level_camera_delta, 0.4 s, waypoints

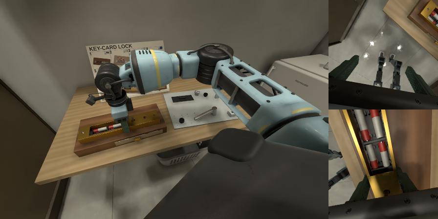R -160 380 317, 0 100 0, -33 0 94, 58. L -292 166 21, 0 100 0, 76 0 65, 110. Base. Head -40 43. Camera 449, 0 69 73, 100 0 0

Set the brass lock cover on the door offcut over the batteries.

R501506500500500500490 L500500500 B500500500
